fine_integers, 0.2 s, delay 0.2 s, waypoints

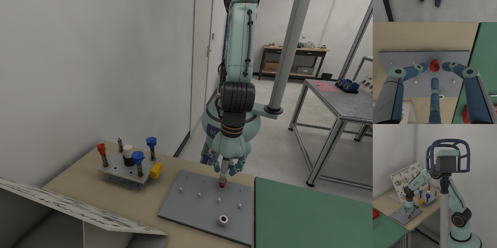R 417 165 67, 1 0 -100, 26 96 0, 34, tips 0 -25 146, 22 12 146, -22 13 146. Base. Camera 839 289 469, -74 -47 -48, -55 84 2
41710,16542,6664,4159,31062,20,3424,0,-2508,14643,2211,1241,14632,-2155,1256,14635,0,0,0

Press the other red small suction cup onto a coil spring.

42088,16568,4334,4286,31118,142,3396,0,-2527,14649,2224,1240,14628,-2186,1214,14598,20,-45,0
